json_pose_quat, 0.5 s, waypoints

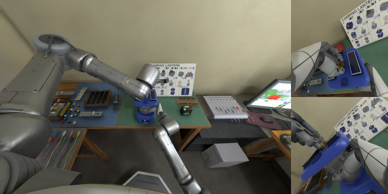R 562 75 165, 29 94 -20, 96 -29 -1, 88, tips 10 0 134, 25 104 136, 7 104 136, -11 104 131. L 561 72 257, 0 0 -100, -92 -40 0, 19, tips 16 -32 134, 26 -69 135, 7 -67 135, -11 -47 60. Base. Head 8 46. Camera 135 11 679, 69 10 -72, 14 -99 0
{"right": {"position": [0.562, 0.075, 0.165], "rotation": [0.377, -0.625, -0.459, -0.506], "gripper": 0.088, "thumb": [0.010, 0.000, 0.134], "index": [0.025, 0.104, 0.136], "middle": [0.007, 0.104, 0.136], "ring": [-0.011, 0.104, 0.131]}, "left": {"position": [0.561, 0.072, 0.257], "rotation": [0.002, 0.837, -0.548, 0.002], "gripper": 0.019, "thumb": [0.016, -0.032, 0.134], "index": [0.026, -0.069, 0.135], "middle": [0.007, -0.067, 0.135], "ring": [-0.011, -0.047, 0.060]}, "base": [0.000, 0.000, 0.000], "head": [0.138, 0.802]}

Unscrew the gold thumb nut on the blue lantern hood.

{"right": {"position": [0.562, 0.076, 0.165], "rotation": [0.376, -0.624, -0.460, -0.507], "gripper": 0.074, "thumb": [0.006, 0.025, 0.134], "index": [0.025, 0.097, 0.137], "middle": [0.007, 0.095, 0.136], "ring": [-0.011, 0.100, 0.132]}, "left": {"position": [0.561, 0.070, 0.259], "rotation": [0.001, 0.828, -0.561, 0.002], "gripper": 0.025, "thumb": [0.015, -0.030, 0.134], "index": [0.026, -0.071, 0.135], "middle": [0.007, -0.070, 0.135], "ring": [-0.011, -0.046, 0.061]}}
